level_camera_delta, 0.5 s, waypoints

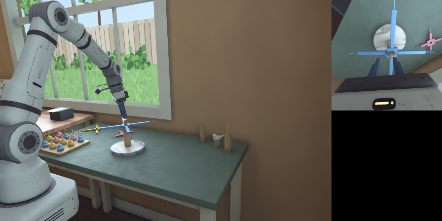R -224 286 1124, 16 99 6, -35 0 94, 36. Camera 487, -1 24 97, 100 5 0

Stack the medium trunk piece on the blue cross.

R661492464510466483517
